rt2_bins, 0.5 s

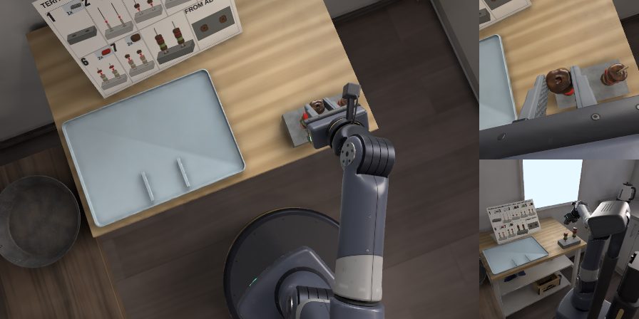R 415 -298 1041, 57 -23 -79, -37 -93 1, 31. Base. Camera 360 -41 1869, 10 -7 -99, -66 -75 -1

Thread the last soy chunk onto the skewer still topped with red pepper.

0 128 128 91 128 128 128 192 128 128 128
